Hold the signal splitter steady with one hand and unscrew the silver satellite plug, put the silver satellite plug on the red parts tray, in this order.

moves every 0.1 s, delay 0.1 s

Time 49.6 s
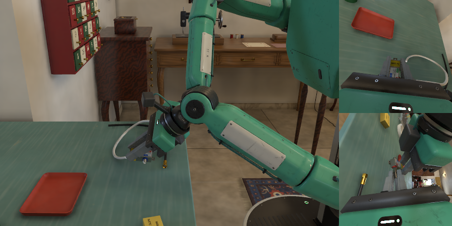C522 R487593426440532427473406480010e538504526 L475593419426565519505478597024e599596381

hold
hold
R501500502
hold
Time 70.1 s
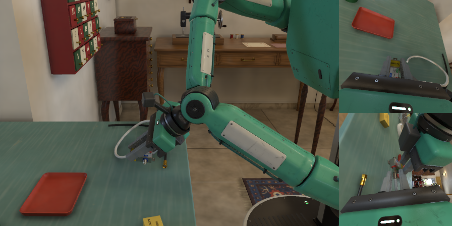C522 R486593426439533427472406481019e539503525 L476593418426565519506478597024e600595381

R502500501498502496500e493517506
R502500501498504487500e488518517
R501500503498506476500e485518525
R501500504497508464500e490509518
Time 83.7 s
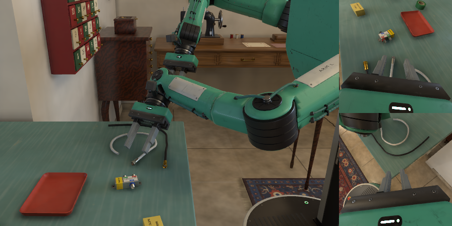C522 R502583509472580447412500548024e547506622 L477603436464563432411499546046e557561401

L501514493500498500500e495495507
R503501500 L501511494e495497508
L501508496e495498509
L501506497e495498509
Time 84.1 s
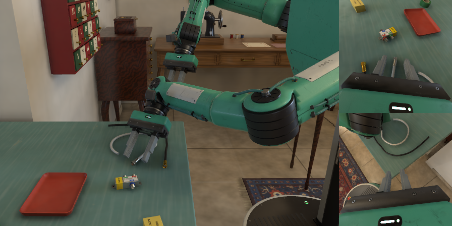C522 R502583509472580447412500548024e547506622 L476607434465563431410499544046e556559400

Le495500510
L501501500
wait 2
L501500500501500500460
L501500500501500500460
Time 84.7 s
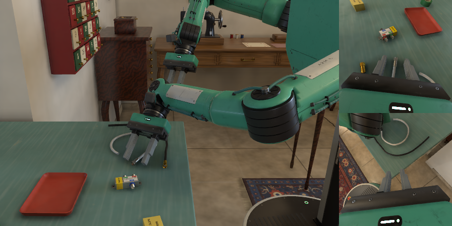C522 R502583509472580447412500548024e547506622 L476608433465563431410499544046e556558399

L502501500500500500460
L502501500500500500479
hold
hold
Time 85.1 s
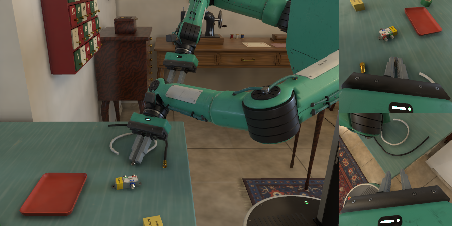C522 R502583509472580447412500548024e547506622 L476608433465564431410499544009e556558399

L499497498500501500500
L493491495500502500500e492487508
L484486489501504499500e490474505
L473486482503507499500e491471503
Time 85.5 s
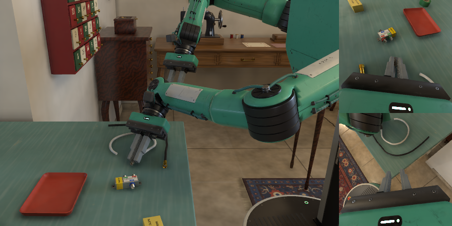C522 R502583509472580447412500548024e547506622 L474606432464564432411499546009e555551398

L466490476504510498500e494483503
L463494474503511498500e496493505
L462498473503511498500
L462499474503511498500
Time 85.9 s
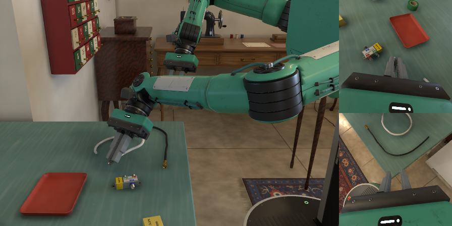C522 R502583509472580447412500548024e547506622 L458602422457568440419500558009e555544395

L463498475503511499500
L463498475503511499500
L466498476503511498500
L472499480503509498500
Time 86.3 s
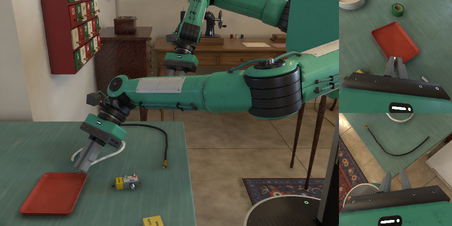C522 R502583509472580447412500548024e547506622 L441602411451572450428500570009e553543397

L479500484502507499500
L486502490501506499500
L492503495501505500500
hold
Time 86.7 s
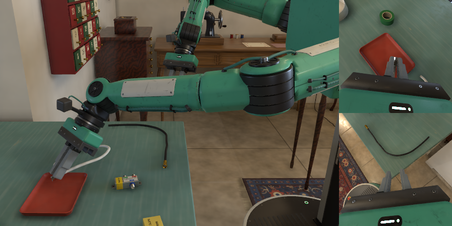C522 R502583509472580447412500548024e547506622 L432602405448574457436500577009e552543400

hold
hold
hold
L503500505
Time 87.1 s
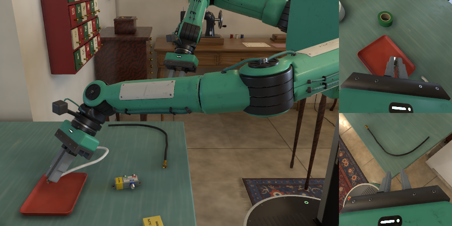C522 R502583509472580447412500548024e547506622 L431602404448574458436499577009e552544400

hold
L503503504
L504506503
L504508503
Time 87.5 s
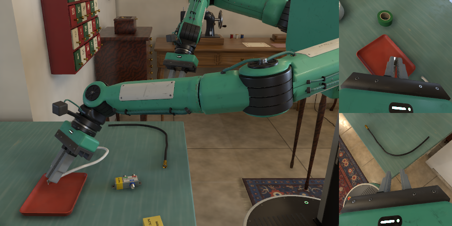C522 R502583509472580447412500548024e547506623 L431604404448574458436499577009e552544400

L504507503
L504506504
L504504505
L503502505
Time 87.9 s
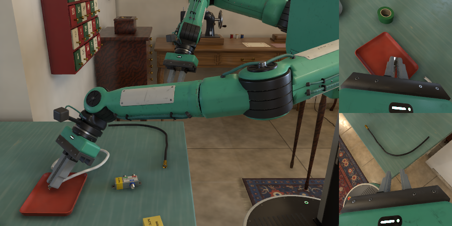C522 R502583509472580447412500548024e547506623 L432606403448574457436499577009e552546401

hold
hold
hold
L504499506500501499515
hold
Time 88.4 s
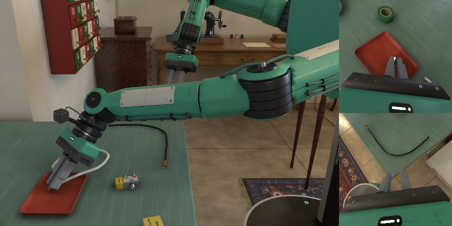C522 R502583509472580447412500548024e547506623 L432607403448574457436500577009e552546401

L503499506
hold
L504495506
L506484505
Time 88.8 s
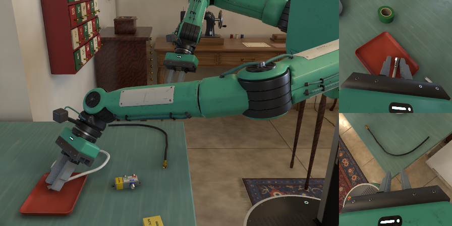C522 R502583509472580447412500548024e547506622 L432606403449574457436500577024e552546401

L511473509
L520465517500500501500
L527462524
L531463525
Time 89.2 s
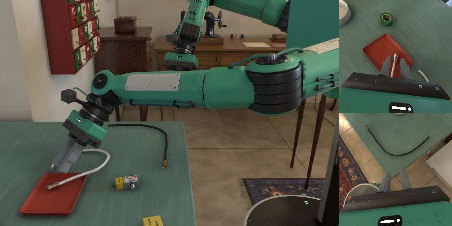C522 R502583509472580447412500548024e547506623 L439593409447573457436499577024e555539393

L530469524
L524476519
L516485513
L508494506
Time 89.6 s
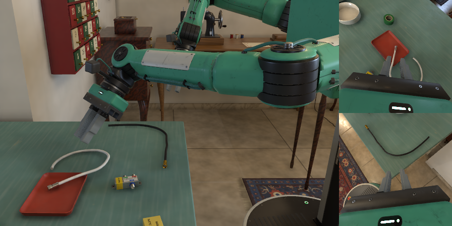C522 R502583509472580447412500548024e547506622 L448582417447574457436499577024e558534388

hold
hold
hold
L502500500
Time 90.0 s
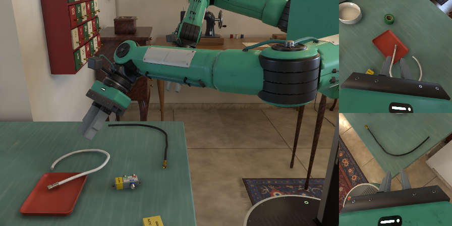C522 R502583509472580447412500548024e547506622 L449582418448574457436499577024e558534388

hold
hold
hold
hold
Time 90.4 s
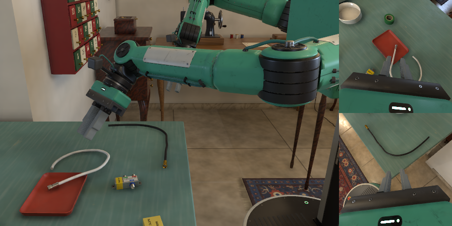C522 R502583509472580447412500548024e547506622 L449582418448574457436499577024e558534388

done
